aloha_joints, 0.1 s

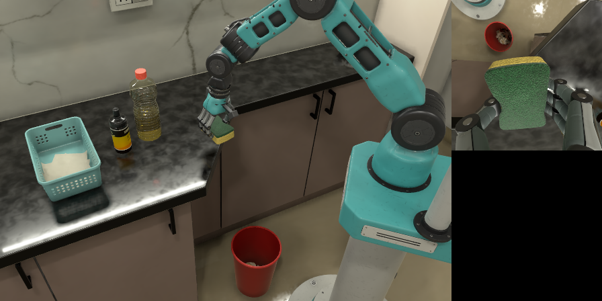R joints 3 42 99 -2 34 -56, 546 -18 902, 9 3 -100, 58 81 8, 47, tips 0 -36 122, 19 26 123, 0 26 124, -19 25 123. Camera 207 900 1652, 24 -72 -65, -95 -32 1
[0.056, 0.733, 1.730, -0.043, 0.587, -0.978, 0.44, 0.000, -0.036, 0.122, 0.019, 0.026, 0.123, 0.000, 0.026, 0.124, -0.019, 0.025, 0.123]

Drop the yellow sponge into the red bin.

[0.125, 0.664, 1.895, -0.036, 0.518, -1.054, 0.30, 0.000, -0.031, 0.121, 0.019, 0.023, 0.122, 0.000, 0.024, 0.123, -0.019, 0.023, 0.123]
